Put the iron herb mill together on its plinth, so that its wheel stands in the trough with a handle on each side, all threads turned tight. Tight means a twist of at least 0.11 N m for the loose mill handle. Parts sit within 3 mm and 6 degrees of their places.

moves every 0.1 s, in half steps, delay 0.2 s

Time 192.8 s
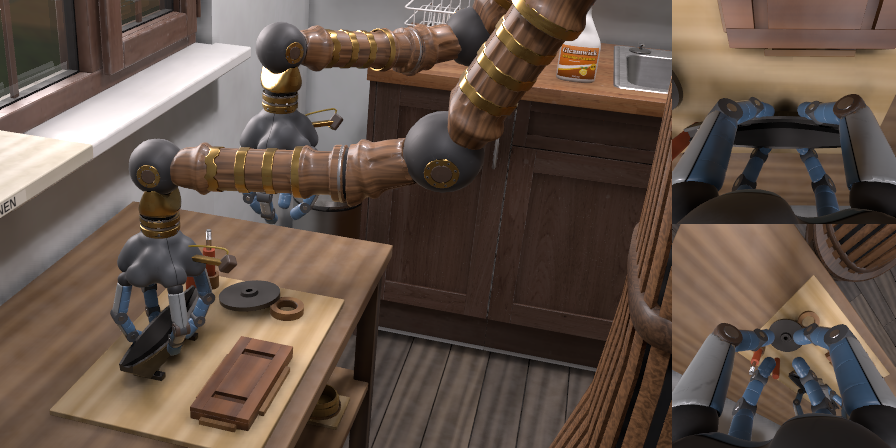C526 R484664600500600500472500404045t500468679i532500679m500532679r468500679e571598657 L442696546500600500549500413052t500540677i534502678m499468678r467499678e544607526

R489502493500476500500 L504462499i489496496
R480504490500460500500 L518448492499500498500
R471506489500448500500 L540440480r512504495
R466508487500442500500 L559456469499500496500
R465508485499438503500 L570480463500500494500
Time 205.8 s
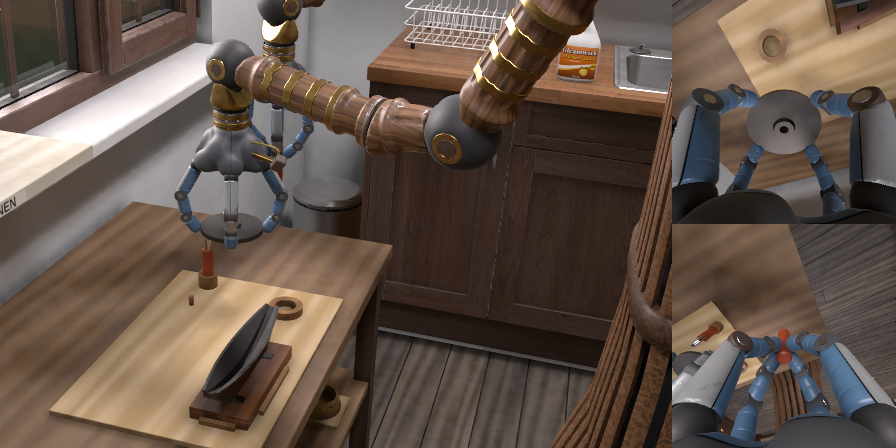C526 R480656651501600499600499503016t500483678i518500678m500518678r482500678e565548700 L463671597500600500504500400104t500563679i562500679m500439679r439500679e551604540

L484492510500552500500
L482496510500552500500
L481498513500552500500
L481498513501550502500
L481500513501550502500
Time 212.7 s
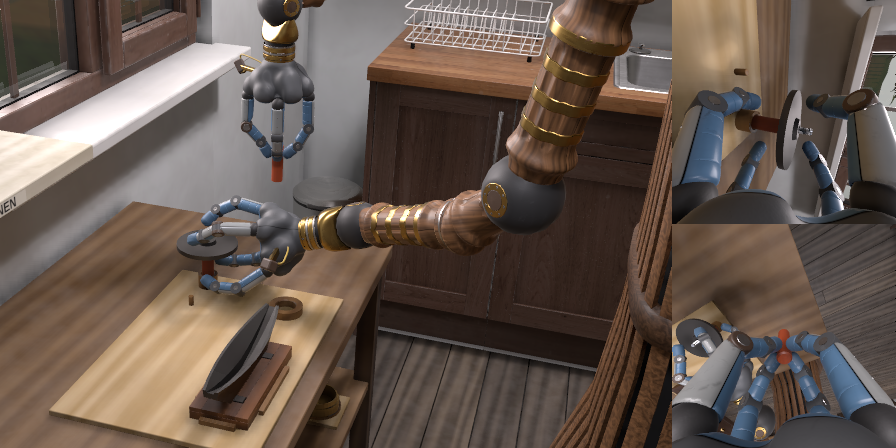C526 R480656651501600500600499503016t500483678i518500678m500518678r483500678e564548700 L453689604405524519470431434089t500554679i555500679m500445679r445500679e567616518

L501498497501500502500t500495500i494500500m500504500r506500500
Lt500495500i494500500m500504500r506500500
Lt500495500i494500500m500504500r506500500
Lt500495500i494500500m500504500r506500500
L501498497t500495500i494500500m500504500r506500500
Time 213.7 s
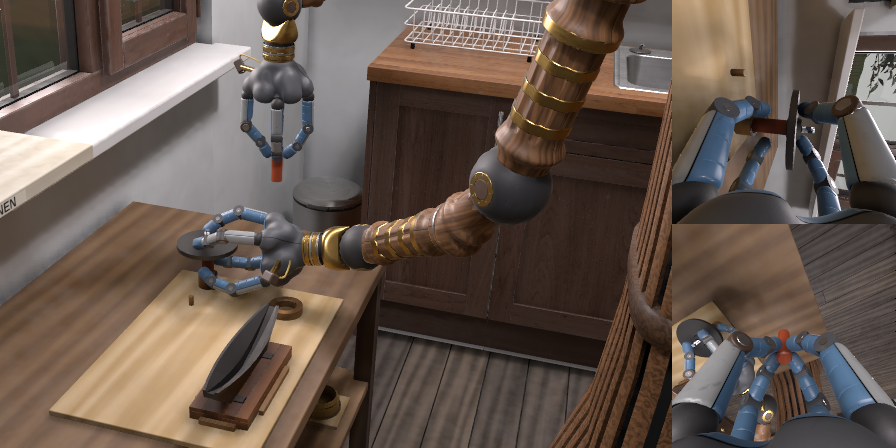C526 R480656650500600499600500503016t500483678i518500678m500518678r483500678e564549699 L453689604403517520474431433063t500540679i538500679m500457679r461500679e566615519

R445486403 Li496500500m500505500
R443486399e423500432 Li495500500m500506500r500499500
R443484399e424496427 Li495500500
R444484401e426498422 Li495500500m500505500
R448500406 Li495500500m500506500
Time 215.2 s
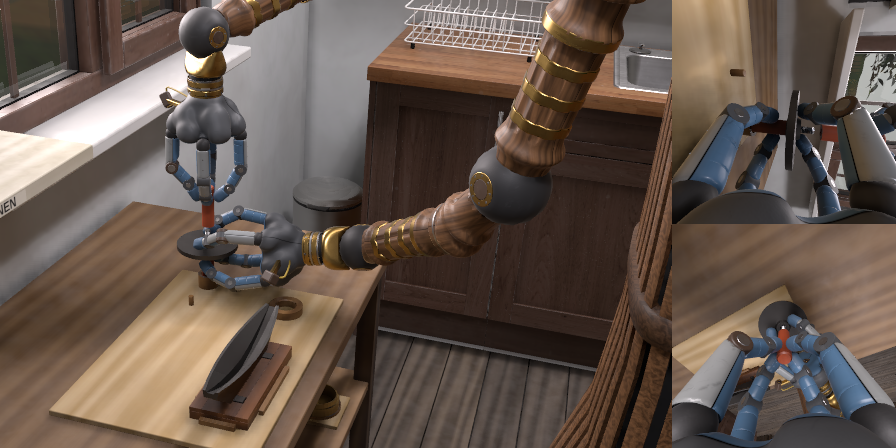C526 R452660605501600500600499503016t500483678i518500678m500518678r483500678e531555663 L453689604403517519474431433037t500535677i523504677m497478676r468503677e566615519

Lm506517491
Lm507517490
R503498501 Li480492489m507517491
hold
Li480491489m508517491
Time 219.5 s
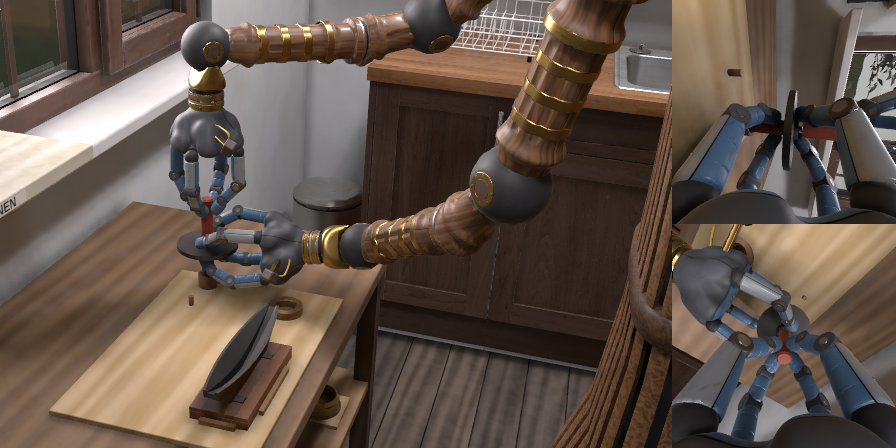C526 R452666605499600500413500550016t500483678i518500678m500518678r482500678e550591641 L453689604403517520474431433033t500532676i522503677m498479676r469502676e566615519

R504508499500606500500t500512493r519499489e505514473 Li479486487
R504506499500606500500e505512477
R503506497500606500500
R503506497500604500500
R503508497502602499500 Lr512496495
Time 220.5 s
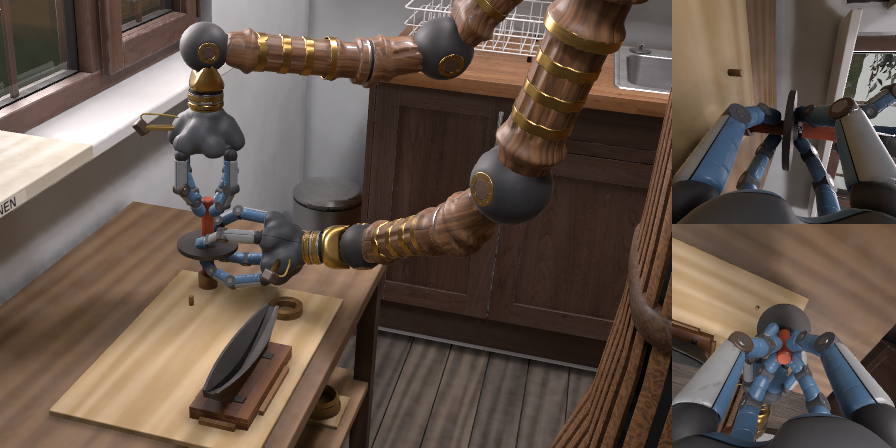C526 R452666604500600500564500577016t500483678i518500678m500519678r482500678e554598629 L453688604403516520474431433033t500532676i522503677m498479676r469502676e566615519

R504502499500454500500t500498500i502500500m500502500r497500500
R502500499500418500500t500494500i505500499m500505500r494500500
R502498499500402500500i506500499e488486525
R500498500500398500500i505500500r496500501 Li479487488
R500498500500398500500t500498500i502500501 Lr511495495
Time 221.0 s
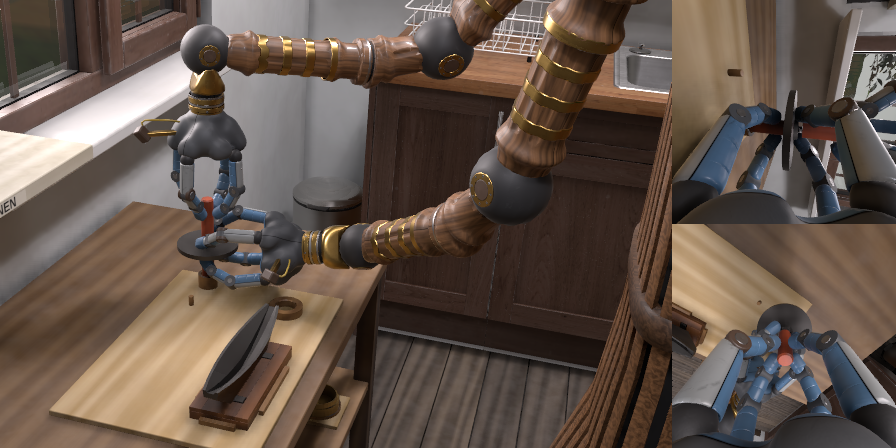C526 R452667604500600500537500593024t500479678i522500678m500522678r479500678e554597631 L453688604403516520475431433033t500532676i522503677m498479676r469501676e566615519

R502498499499400498500m500501500r498500501e486480528
R502496499499400498500
R500498500498400501500
R500498500498400501500
R502498499499398498500e480474526
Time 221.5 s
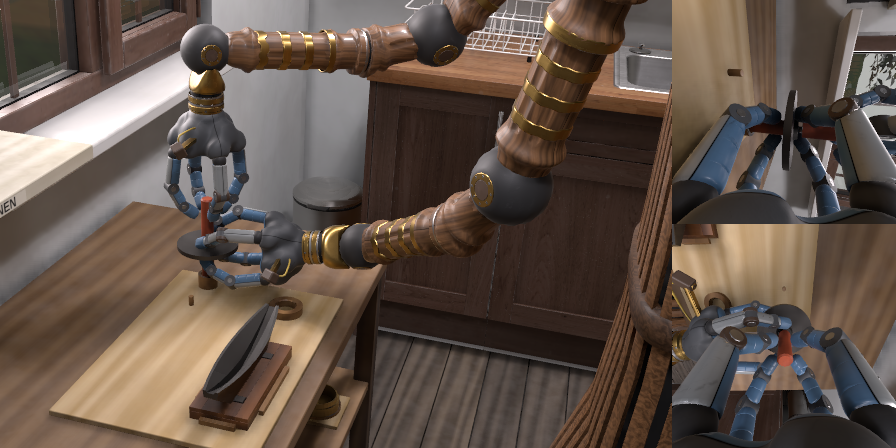C526 R452667604500600500437500577032t500474678i526500679m500526678r474500679e551593639 L453688604403517520475431433033t500532676i522503677m498479676r469501676e566615519

R502498499499398498500
R500498500500400500500
R500498500500400500500e481472524
R501498497500400500500 Lm513517490
R502498499500400500500
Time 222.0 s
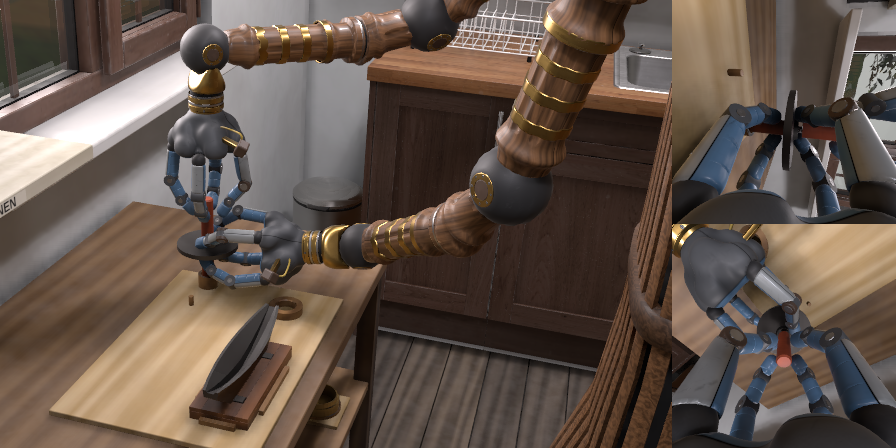C526 R452667604500600500400500501032t500474678i526500679m500526678r474500679e548588645 L453688604403517520475431433033t500532676i522503677m498479676r469501676e566615519

R502498499499400498500
R502498499499400498500e477468519
R499498498500400500500
R502498499500398500500
R502498499500398500500e482470515
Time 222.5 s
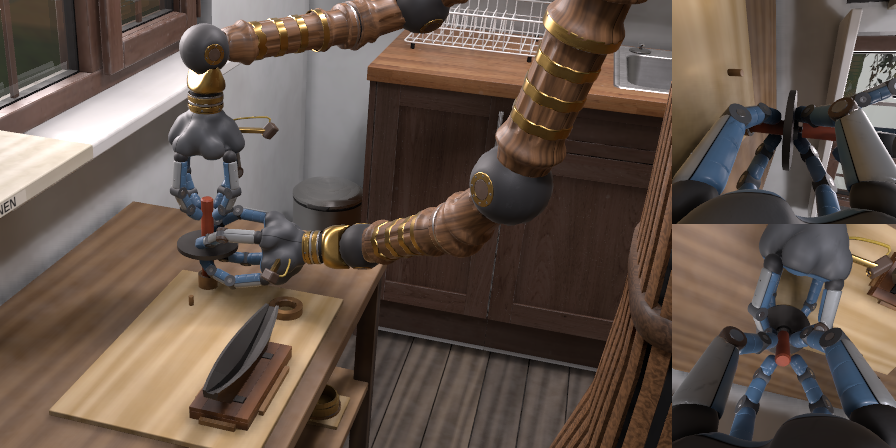C526 R452667604500600500442500419032t500474678i526500679m500526678r474500679e544581651 L453688604403517520475431433033t500532676i522503677m498479676r469501676e566615519

R502498499500400500500 Lr511494495
R501498497500400500500 Lt500494497
R501500497499400498500
R500498500500402500500e480470509
R502498499500402500500
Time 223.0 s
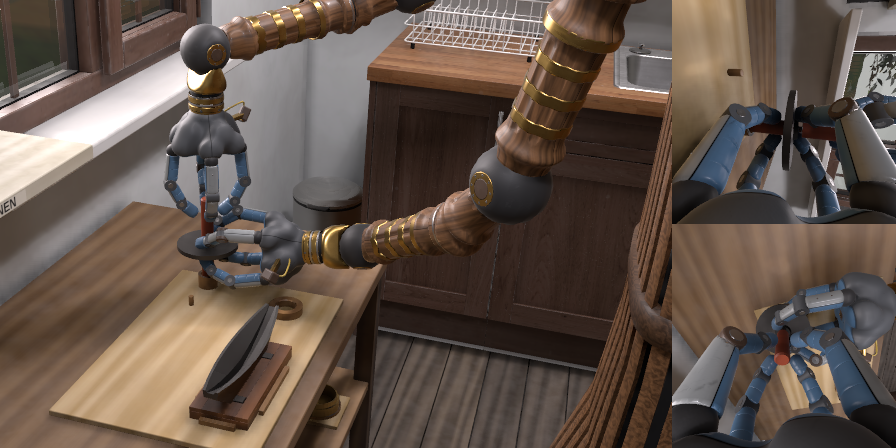C526 R452667604500600501534501406032t500474678i526500679m500526678r474500679e540574656 L453688605403516520475431433033t500532676i522503677m498479676r469501676e566615519

R502498499500402500500
R501498497500404500500
R501498497498404501500t500503500i497500500m500497500r504500499e483472506
R502498499499404498500t500504500i496500500m500496500r505500499
R502498499500406500500i495500500r505500500
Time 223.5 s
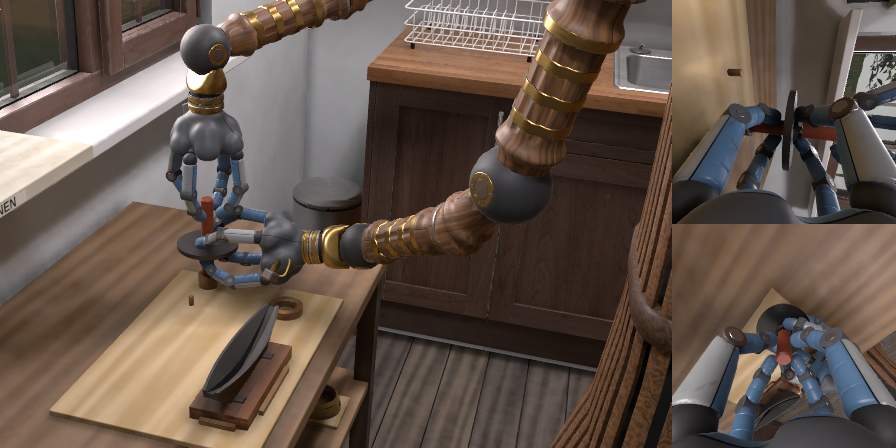C526 R452667604500600501598500481032t500474678i526500679m500526678r474500679e535565660 L453688605403517520475431433033t500532676i522503677m498479676r469501676e566615519

R501498497500438500500t500504500i495500500m500495500r504500500
R502498499500476500500t500504500i495500500m500496500r504500500
Rt500504500i499500500m500495500r505500500
Rt500499500m500495500
Rt500499500m499500500r505500500
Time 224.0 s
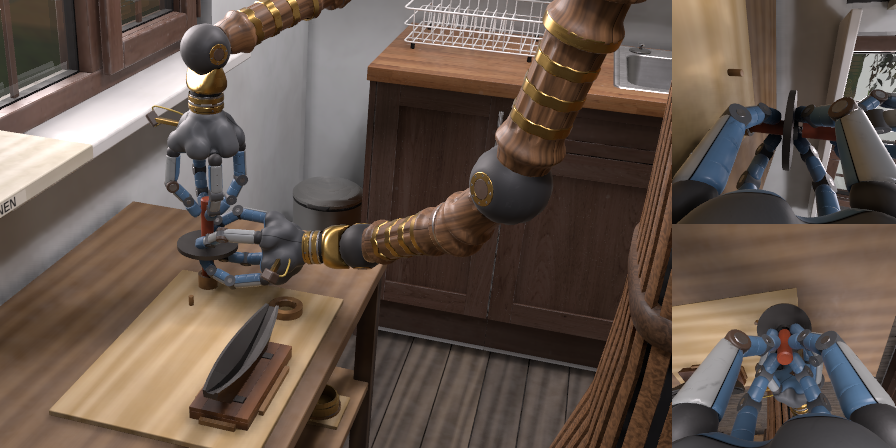C526 R452667604500600500593500537020t500480679i521500680m500520679r480500679e533562660 L453688604403516520475431433033t500532676i522503677m498479676r469501676e566615519

Rt500503499i495500498m499497498r503500498
R500500500500504500500t500509496i487500494m500489494r510500494
R500500500500534500500t500511494i483500491m500484491r514500491
R501498497500572500500t500510495e504514492
R501498497500592500500t500510495i483500491m500484491r515499491
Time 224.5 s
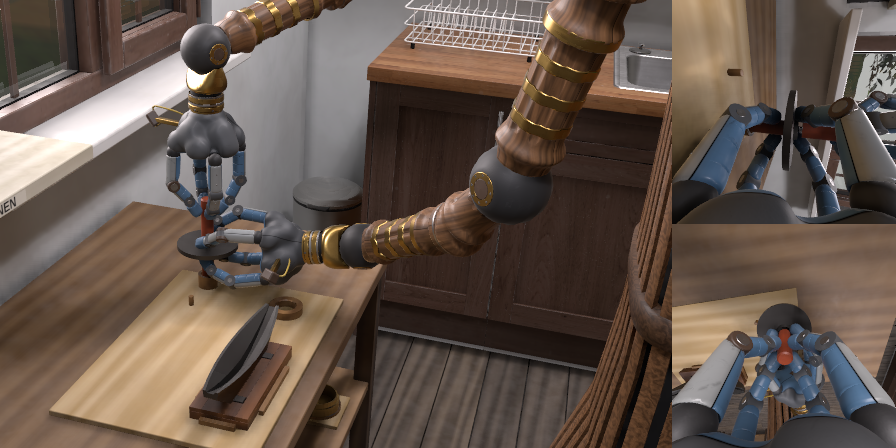C526 R452667604500600500596500526017t500481678i520500679m500518678r484501678e534563660 L453688605403517520475431433033t500532676i522503677m498479676r469501676e566615519

R501498497500596500500t500511494i481500490m500483490r516499490
R502498499500596500500t500513493i479500488m500481489r518499489
R502498499500598500500r519500489e509522488 Lr510494495
R504498499500598500500
R501498497500598500500
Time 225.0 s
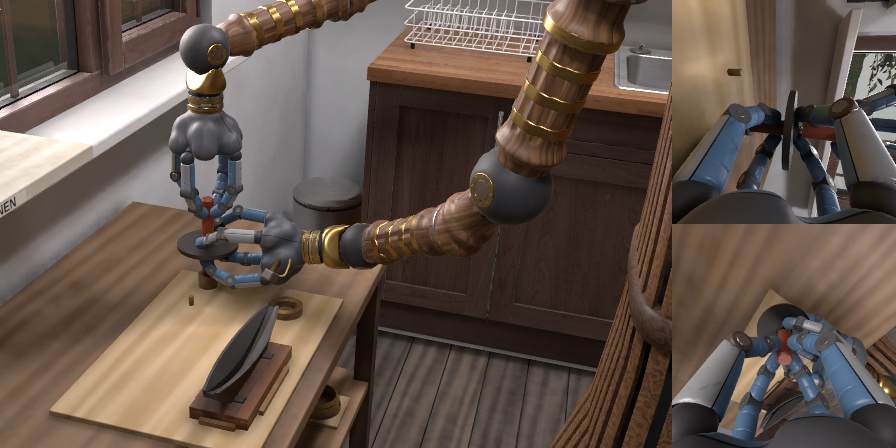C526 R452667604500600500586500448016t500482678i520500679m500517678r484500678e537568659 L453688605403516520474431433033t500532676i522503677m498479676r469501676e566615519

R501498497502598499500
R503498497502600499500e509522482 Lm512518490
R503498497500602500500
R501498497500602500500 Lr510493495
R503498497500600500500e510522480
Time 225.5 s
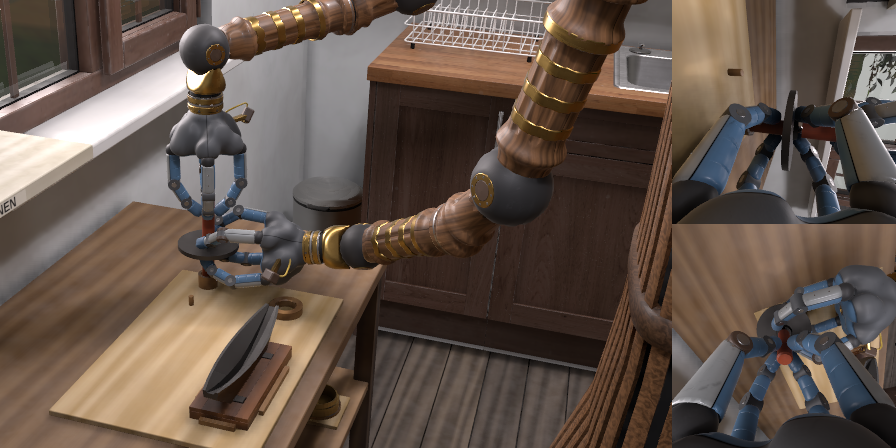C526 R452667604500600500507500400016t500482678i520500679m500517678r484500678e540575655 L453688604403516520475431433033t500532676i522503677m498479676r469501676e566616519

R503498497500600500500
R503498497500600500500
R503498497500600500500
R502498495500600500500e508520476
R502498495500602500500
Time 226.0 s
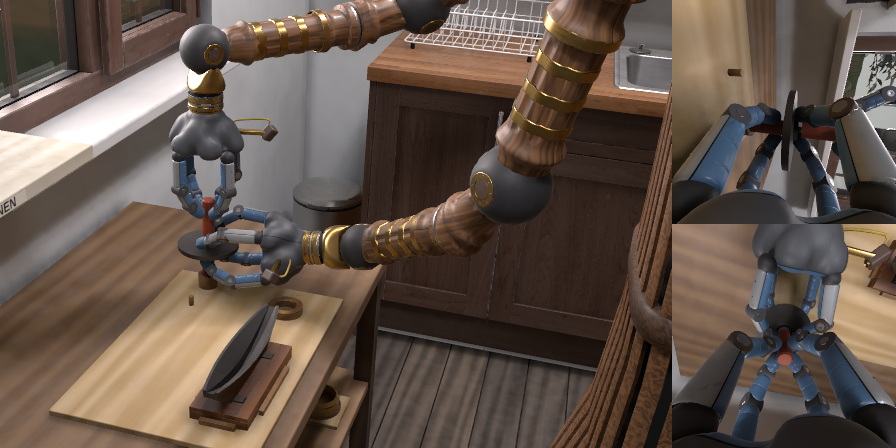C526 R452667605500600500422500437016t500482678i520500679m500517678r484500678e545582651 L453688604403516520475431432033t500532676i522503677m498479676r469501676e566615519

R503498497500602500500 Li479488487
R502498495500600500500e506520475
R501498496500600500500
R501498496500600500500
R502498495500600500500e505514473
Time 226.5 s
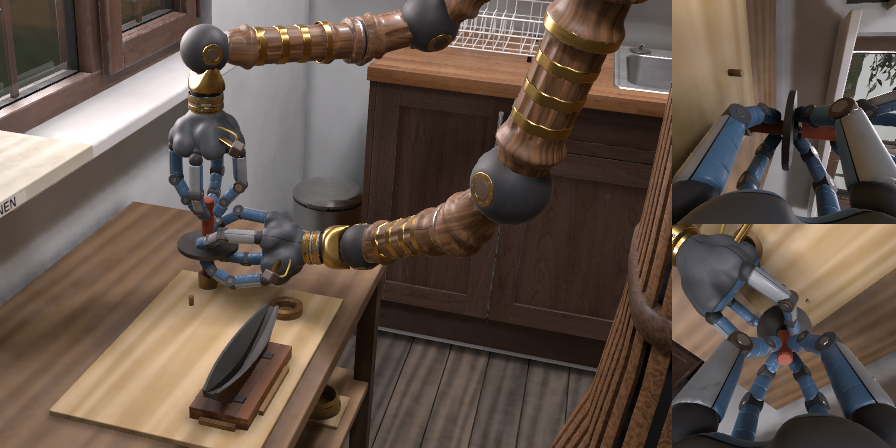C526 R452667605500600499404500529016t500482678i520501679m499517678r484501678e549589644 L453688604403516520475431432033t500532676i522503677m498479676r469501676e566615519

R502498495502600499500
R501498496500602500500
R501498496501602502500t499514493m501481489r518499490
R501498496503600501500e505510477
R501498496500600500500
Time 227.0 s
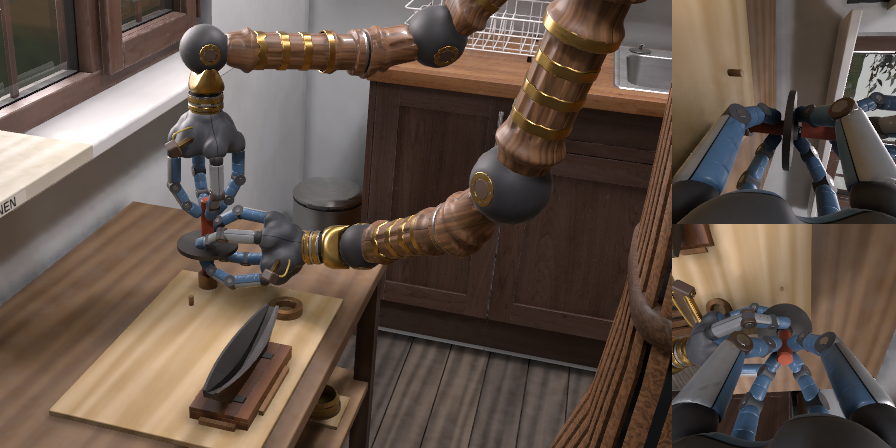C526 R452667605500600499470501595016t500482678i520501679m500517678r484501678e551594637 L453688604403516520475431432033t500532676i522503677m498479676r469501676e566615519

R501498496500600500500
R501498497500600500500t499513492m501481489r517500490
R501498497503576501500t500506496i490500495m500491495r508500495
R501498497503538501500t500499500i500500501m499500500r500499500e496498495 Lr510493496
Ri501500500m500501500r499500500
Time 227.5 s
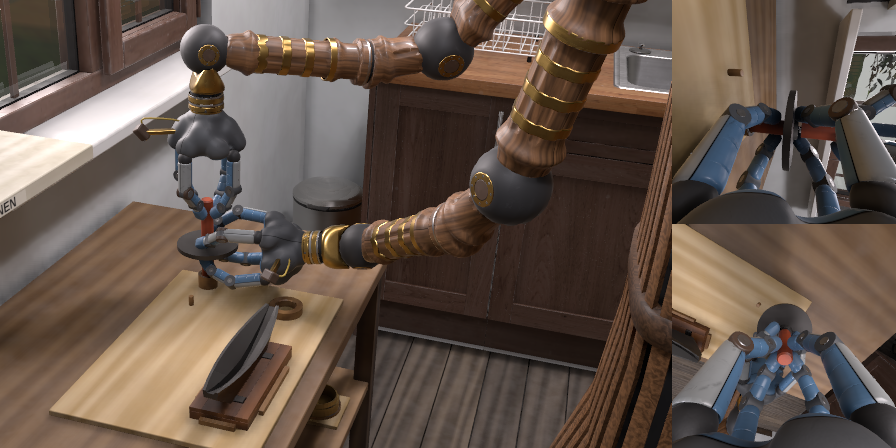C526 R452667604500600499559501581016t500482678i520501679m500517678r484501678e554598630 L453688605403517520474431432033t500532676i522503677m498479676r469501676e566615519

R500498500500496500500t500499500i501500500m500501500r499500500
R501500497500466500500t500498500i502500499m500502500r498500500
R501500497500428500500t500497499i503500499m500503499r497500499
R502498499500406500500t500494500i506499499m500507499r492500500
R500498500500400500500m501507499r493499500e486484528
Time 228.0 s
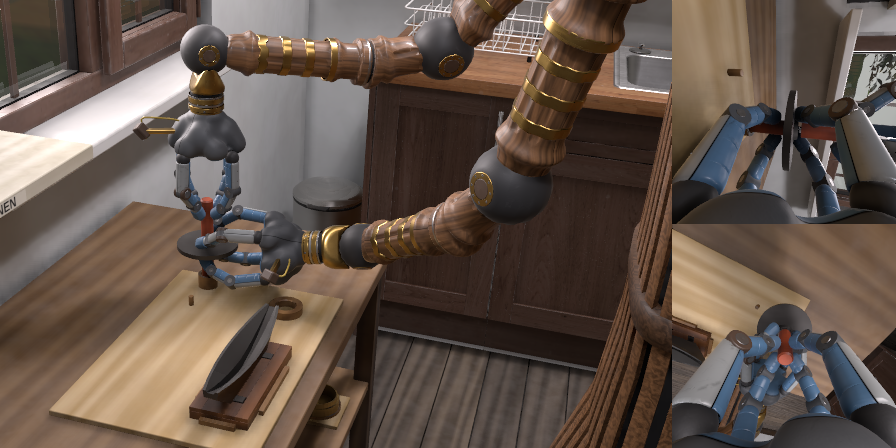C526 R452667604500600500552500586021t500479679i523501679m499520679r481501679e554598630 L453688604403516520475431433033t500532676i522503677m498479676r469501676e566615519

R500498500500400500500i502499501m501505501
R503498501499400498500i500500501m500501501
R502498499497398499500e486480526
R500498500498398501500m500499500
R502498499500400500500 Lr510492495
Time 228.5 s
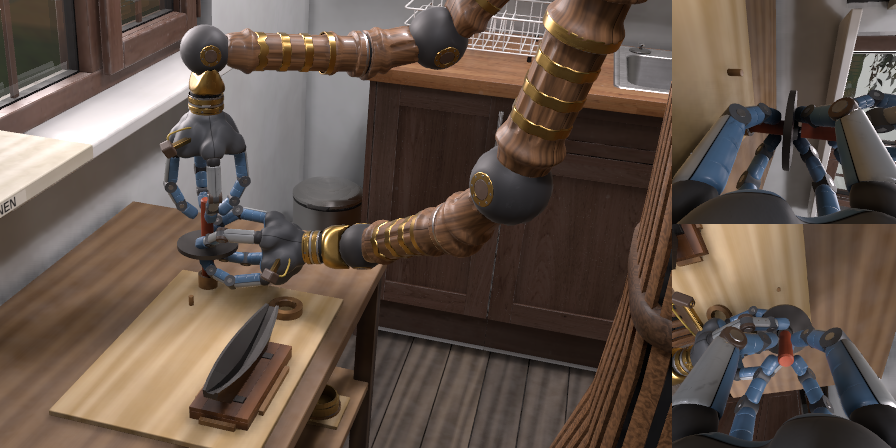C526 R452667604500600500451500587033t500474679i527500679m500527679r474500678e551594638 L453688604403516520475431433033t500532676i522503677m498479676r469501676e566615519

R501498497500400500500e481478526
R501498497500400500500
R500498500500400500500
R502498499499400498500e481472524
R502498499499400498500
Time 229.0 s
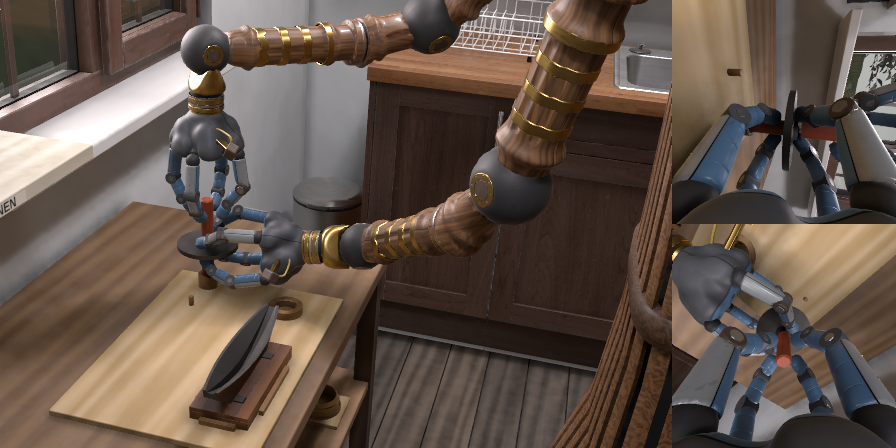C526 R452667604500600500402500519033t500474679i527500679m500526679r474500678e549590644 L453688605403516520475431432033t500532676i522503677m498479676r469501676e566615519

R500498500500398500500
R500498500500398500500
R502498499500400500500e479468520
R501498497499400498500
R502498499499400498500
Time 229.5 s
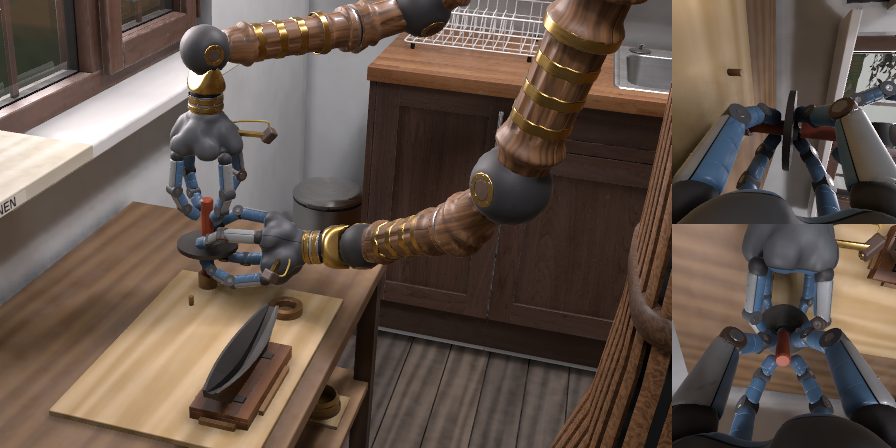C526 R452667604500600500429500430033t500474679i527500679m500526679r474500678e545583650 L453688605403516520475431432033t500532676i522503677m498479676r469501676e566615519

R501498497500400500500
R501498497500400500500e484472516
R502498499500398500500
R501498502500398500500
R502498499500400500500e482470510 Lt501495498i479488488
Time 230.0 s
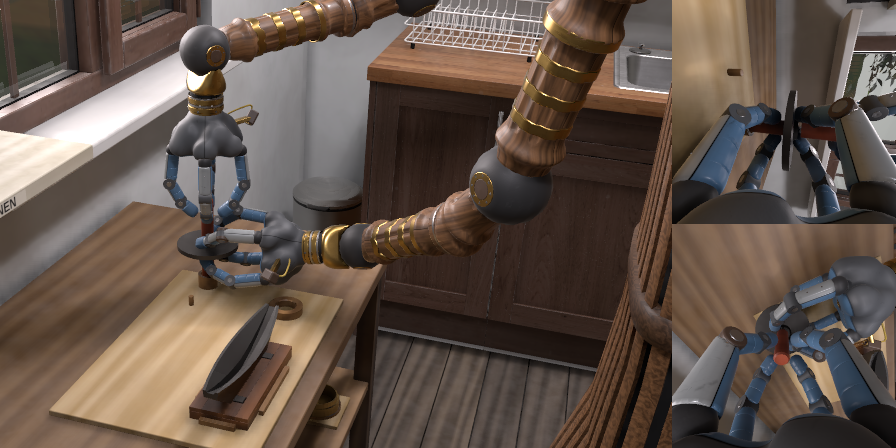C526 R452667604500600501517501402033t500474679i527500679m500526679r474500678e541576655 L453688605403516520475431432033t500532676i522503677m498479676r469501676e566615519

R501498497499404498500 Lt501495498
R499498498499404498500
R501498497500404500500
R502498499498404501500t500501500i498500499m500498500r501500500e486474509
R504498499498404501500t500505500i494500499m500495500r504500500 Lt501495497
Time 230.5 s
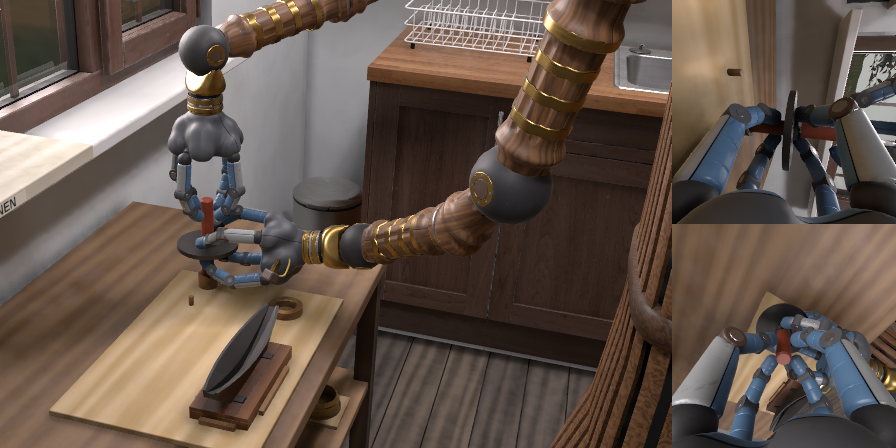C526 R452667604500600501590500457033t500474679i527500679m500526679r474500678e537568658 L453688605403516520475431432034t500532676i522503677m498479676r469501676e566615519

R500498500500404500500i494500500 Lt501495497
R502498499500422500500t500505500m500495500r504500500
R501498497500460500500t500505500i495500500m500495500r504500500 Lt501495498
Rt500505500i500500499m500495500r504500500 Lt501495498
Rt500501500m500494500r504500500 Lt501495498
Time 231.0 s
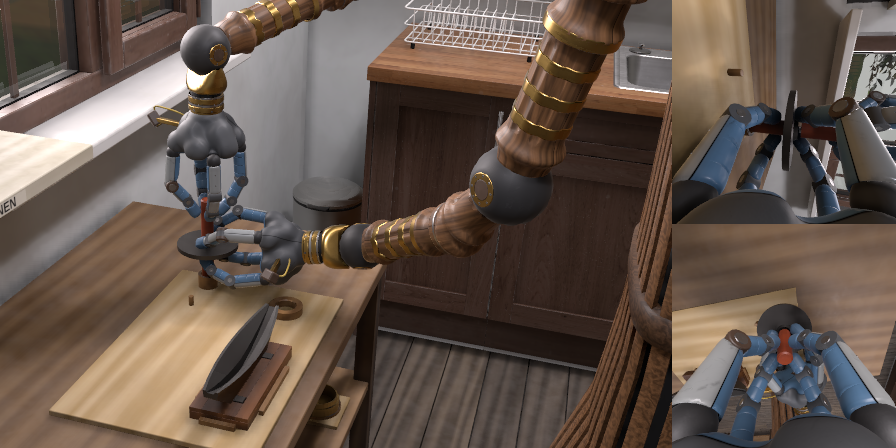C526 R452667604500600500594500535022t500479679i522500679m500521679r478500679e534562660 L453688605403516520475431432034t500532676i522503677m498479676r469501676e566615519

Rt500499499m500499499r505500500 Lt501495498
R502500499t500499499r505500500 Lt501495498
Rr505500500 Lt501495498
Rt500505498i494500497m500491496r505500497 Lt501495498
Rt500510496i487500494m500484493r511500493 Lt501495498
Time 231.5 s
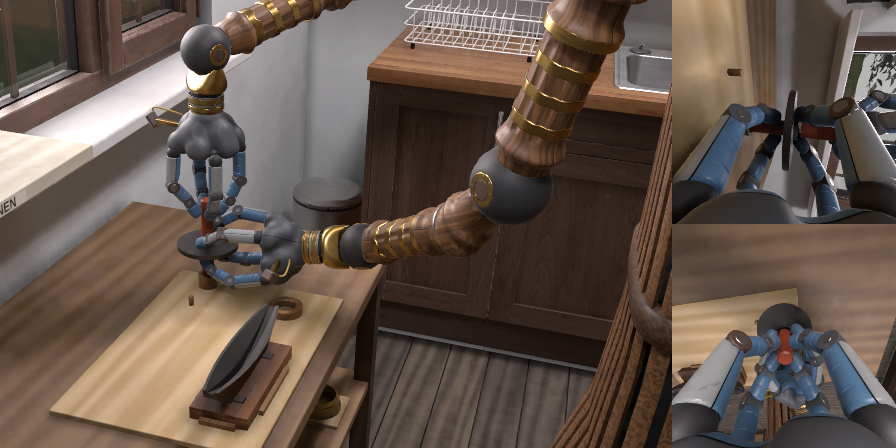C526 R452667604500600500593500536020t500480679i523500679m500519679r484500680e533562660 L453688605403516520475431432034t500532676i522503677m498479676r469501676e566615519

Rt500511495i485500493m500483492r513500491 Lt501495498
Ri486500493r513500492 Lt501495498
Rr513500492 Lt501495498
Rt500510494i486500492m500484491r514500492
Rm500483491 Lm511518489
R501498497500518500500t500511494i485500492m500483490r514500491e497498497
R501498497500556500500m501482490r515500491
R502498499500586500500t500512493i484500491m501481489r516500490 Lt501495498
R502498499500596500500t500514492i482500490m500479488r517500489 Lt501495498
